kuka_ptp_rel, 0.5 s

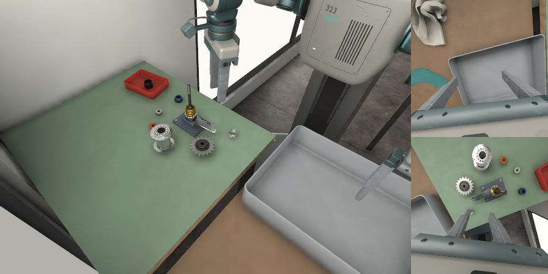R joints 108 35 -94 114 -75 90 -76, 525 -137 1022, 1 -1 -100, -43 -90 1, 54. L joints 106 61 -92 110 -79 98 -130, 541 365 1021, 0 0 -100, 0 -100 0, 128. Torso joints 646. Base. Camera 927 256 1459, -44 -49 -75, -74 67 -1

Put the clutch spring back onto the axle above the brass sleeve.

R: PTP_REL {A1 -8.94, A2 -4.96, A3 -5.66, A4 3.51, A5 -11.74, A6 -7.19, A7 8.42}
L: PTP_REL {A1 -0.06, A2 0.06, A3 -0.02, A4 0.13, A5 -0.07, A6 -0.09, A7 0.05}
SET_torso({t1 1.0})
